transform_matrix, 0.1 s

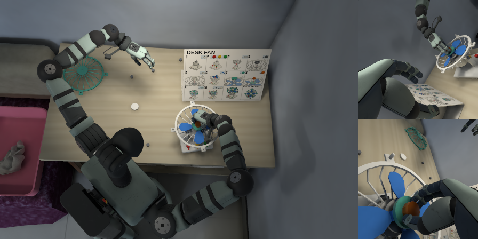R 480 5 180, -1 3 -100, -1 100 3, 21, tips 14 22 104, 20 56 105, 5 56 105, -8 35 47. L 461 335 313, 16 -36 -92, -33 86 -39, 53, tips 12 -6 104, 20 -72 105, 5 -72 105, -8 -34 55. Base. Camera -7 -260 1580, 29 23 -93, 71 -70 5
right matrix: -1.000 -0.005 -0.005 0.480 -0.005 1.000 0.026 0.005 0.005 0.026 -1.000 0.180; gripper: 0.021; thumb: 0.014 0.022 0.104; index: 0.020 0.056 0.105; middle: 0.005 0.056 0.105; ring: -0.008 0.035 0.047
left matrix: -0.931 -0.331 0.155 0.461 -0.365 0.859 -0.359 0.335 -0.015 -0.391 -0.920 0.313; gripper: 0.053; thumb: 0.012 -0.006 0.104; index: 0.020 -0.072 0.105; middle: 0.005 -0.072 0.105; ring: -0.008 -0.034 0.055
base: 0.000 0.000 0.000

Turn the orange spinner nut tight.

right matrix: -0.987 -0.162 -0.012 0.480 -0.162 0.987 0.016 0.004 0.009 0.017 -1.000 0.179; gripper: 0.006; thumb: 0.012 0.049 0.093; index: 0.018 0.042 0.101; middle: 0.004 0.043 0.100; ring: -0.008 0.036 0.046
left matrix: -0.931 -0.331 0.155 0.462 -0.365 0.859 -0.358 0.335 -0.014 -0.390 -0.921 0.313; thumb: 0.012 -0.007 0.104; index: 0.020 -0.073 0.105; ring: -0.008 -0.034 0.056
